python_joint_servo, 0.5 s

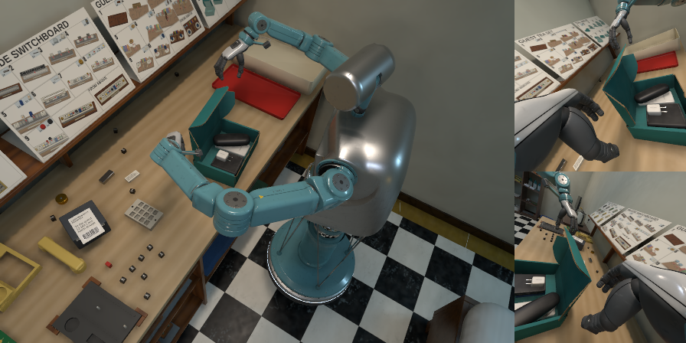R joints 82 44 -52 85 94 -72 -7, 578 -180 1076, -5 25 -97, 69 71 15, 58, tips 15 10 125, 21 83 125, 4 83 125. L joints 117 50 -115 82 137 -47 -32, 573 212 1032, -10 -23 -97, -65 75 -11, 58, tips 15 -10 125, 21 -84 126, 4 -84 126. Torso joints 283. Base. Camera 119 851 2017, 16 -56 -81, -92 -38 8
right.servo_j([1.434, 0.767, -0.902, 1.490, 1.641, -1.258, -0.123])
right.gripper.move(0.058)
right.move_thumb(0.015, 0.010, 0.125)
right.move_index(0.021, 0.083, 0.125)
right.move_middle(0.004, 0.083, 0.125)
left.servo_j([2.047, 0.866, -2.010, 1.433, 2.396, -0.824, -0.565])
left.gripper.move(0.058)
left.move_thumb(0.015, -0.010, 0.125)
left.move_index(0.021, -0.084, 0.126)
left.move_middle(0.004, -0.084, 0.126)
torso.move(0.283)
base.move(0.000, 0.000, 0.000)

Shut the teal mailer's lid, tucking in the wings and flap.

right.servo_j([1.414, 0.666, -0.928, 1.291, 1.655, -1.269, -0.284])
right.gripper.move(0.059)
right.move_index(0.021, 0.084, 0.125)
right.move_middle(0.004, 0.084, 0.125)
left.servo_j([2.026, 0.731, -2.001, 1.323, 2.419, -0.801, -0.507])
left.gripper.move(0.059)
torso.move(0.284)
